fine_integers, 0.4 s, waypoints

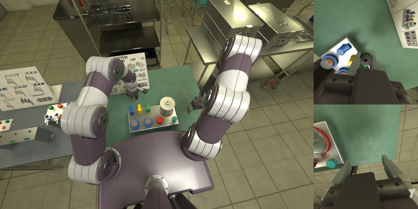R 295 -343 144, 0 -1 -100, 0 -100 1, 94. L 476 48 145, 2 0 -100, 73 -68 1, 32. Base. Camera 6 -14 884, 46 -9 -88, -20 -98 0
29535,-34291,14381,31309,-54,47,9400,47618,4828,14473,28803,12460,247,3234,0,0,0

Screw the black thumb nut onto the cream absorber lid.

29521,-34300,14374,31310,-53,60,9361,41281,-6788,19762,25080,18740,12,2248,11,12,1
